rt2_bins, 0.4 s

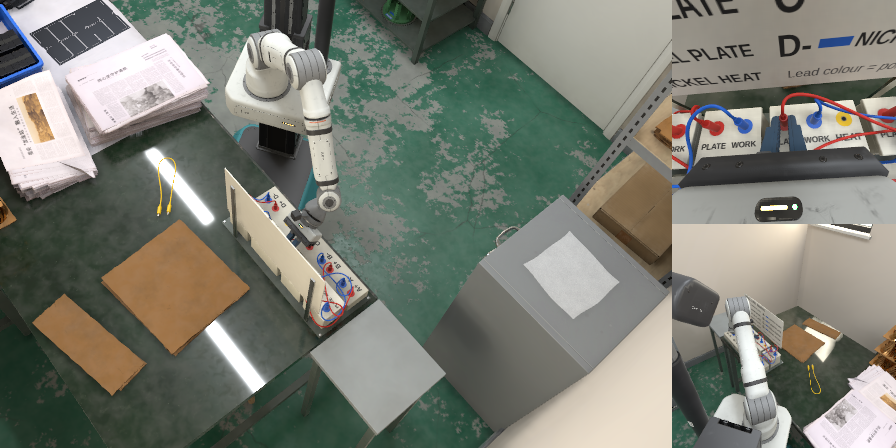R 643 242 107, 58 -41 -70, -57 -82 1, 11. Base. Camera 1522 448 1888, -50 -4 -87, -26 96 10

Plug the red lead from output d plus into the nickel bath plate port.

0 128 127 121 128 128 128 254 128 128 128
